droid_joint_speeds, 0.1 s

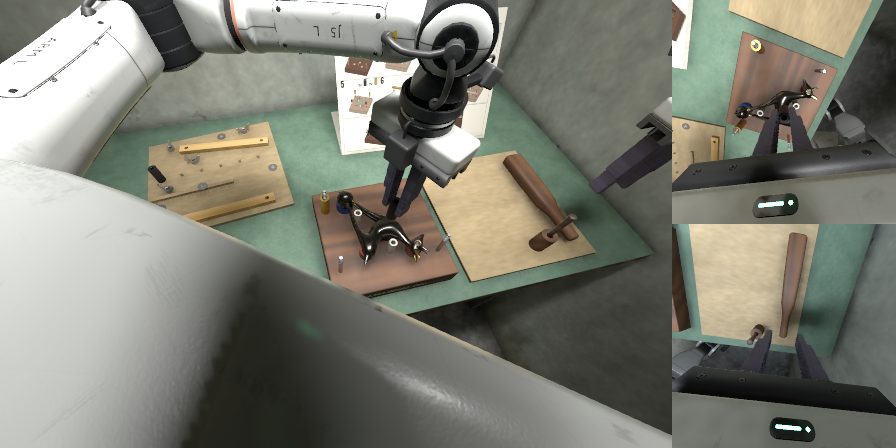R joints 100 24 -117 43 -67 82 -23, 630 -298 163, 0 -1 -100, 61 -79 0, 44. L joints 91 22 -87 103 -89 93 56, 411 46 171, -1 1 -100, -41 -91 0, 19. Torso joints 368. Base. Head 25 59. Camera 131 28 541, 46 22 -86, 42 -91 0

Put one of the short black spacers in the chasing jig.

[0.00, 0.00, 0.00, 0.00, 0.00, 0.00, 0.00, 0.66, 0.00, -0.80, -0.02, -0.71, -0.03, -0.01, 0.09, 1.00, 0.000, 0.000, 0.000, 0.00, 0.00, 0.00]
